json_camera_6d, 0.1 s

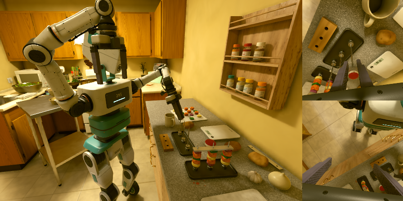R -163 -95 589, 2 94 33, 54 -29 79, 128. L 202 114 922, 36 93 6, 60 -28 75, 26. Base. Camera 1487, -2 -94 -33
{"right": {"position": [-0.163, -0.095, 0.589], "rotation": [-0.842, -0.163, 0.515, 0.540, -0.293, 0.789], "gripper": 0.128}, "left": {"position": [0.202, 0.114, 0.922], "rotation": [-0.717, 0.230, 0.658, 0.599, -0.280, 0.750], "gripper": 0.026}, "base": [0.000, 0.000, 0.000]}

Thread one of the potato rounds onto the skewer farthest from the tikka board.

{"right": {"position": [-0.163, -0.095, 0.589], "rotation": [-0.841, -0.163, 0.515, 0.540, -0.293, 0.789], "gripper": 0.128}, "left": {"position": [0.196, 0.075, 0.929], "rotation": [-0.756, 0.229, 0.613, 0.549, -0.287, 0.785], "gripper": 0.052}, "base": [0.000, 0.000, 0.000]}
